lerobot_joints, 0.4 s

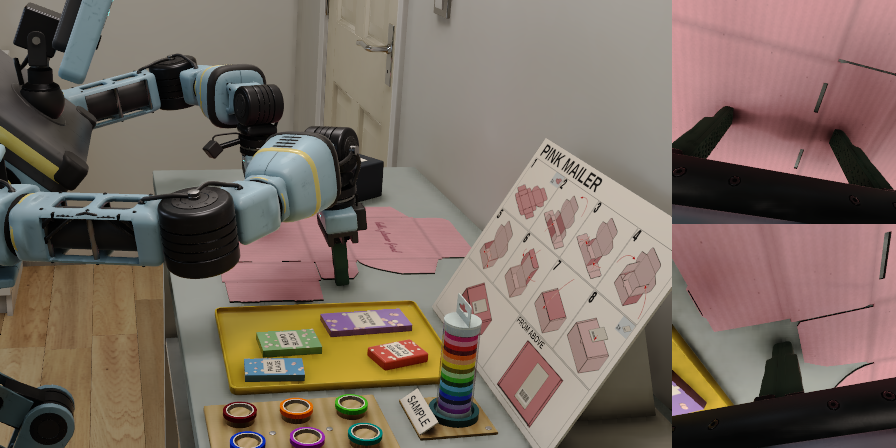R joints 134 31 -85 84 87 -95 53, 633 -179 13, 14 -2 -99, 2 100 -2, 0. L joints 141 30 -92 100 101 -92 69, 531 114 15, 1 0 -100, 2 100 0, 110. Torso joints 206. Base. Camera 330 -1576 599, 19 92 -33, 98 -19 5
{"right_j1.pos": 134.0, "right_j2.pos": 31.1, "right_j3.pos": -84.6, "right_j4.pos": 83.6, "right_j5.pos": 86.5, "right_j6.pos": -94.7, "right_j7.pos": 53.3, "right_grip.pos": 0, "left_j1.pos": 140.8, "left_j2.pos": 29.8, "left_j3.pos": -91.8, "left_j4.pos": 99.5, "left_j5.pos": 100.7, "left_j6.pos": -92.3, "left_j7.pos": 68.6, "left_grip.pos": 100, "t1.pos": 206.1, "forward.pos": 0.0, "left.pos": 0.0, "turn_left.pos": 0.0}

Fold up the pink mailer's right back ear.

{"right_j1.pos": 134.0, "right_j2.pos": 29.0, "right_j3.pos": -84.6, "right_j4.pos": 82.1, "right_j5.pos": 86.4, "right_j6.pos": -95.0, "right_j7.pos": 54.5, "right_grip.pos": 0, "left_j1.pos": 140.2, "left_j2.pos": 29.8, "left_j3.pos": -92.4, "left_j4.pos": 99.6, "left_j5.pos": 100.2, "left_j6.pos": -91.9, "left_j7.pos": 68.6, "left_grip.pos": 100, "t1.pos": 205.6, "forward.pos": -0.1, "left.pos": 0.0, "turn_left.pos": 0.0}
